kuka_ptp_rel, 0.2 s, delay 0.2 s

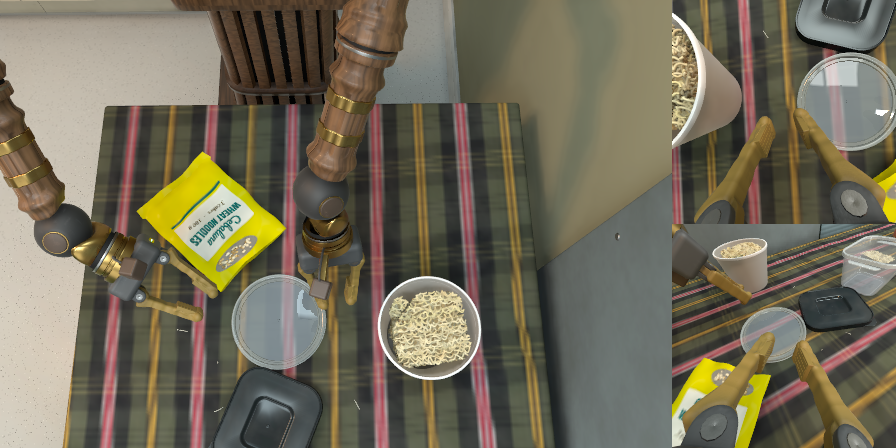R joints 105 16 25 68 60 -37 73, 643 -77 93, 37 80 -48, 77 -55 -32, 25. L joints 117 -8 15 78 -61 -23 75, 630 120 64, 47 8 -88, 17 -99 0, 25. Torso joints 323. Camera 800 128 961, -30 -1 -95, 0 100 -1

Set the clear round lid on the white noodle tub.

R: PTP_REL {A1 -2.61, A2 -0.22, A3 2.55, A4 -1.12, A5 3.12, A6 2.69, A7 -1.18}
L: PTP_REL {A1 -0.65, A2 -0.58, A3 -1.83, A4 -0.11, A5 -0.64, A6 1.90, A7 1.53}
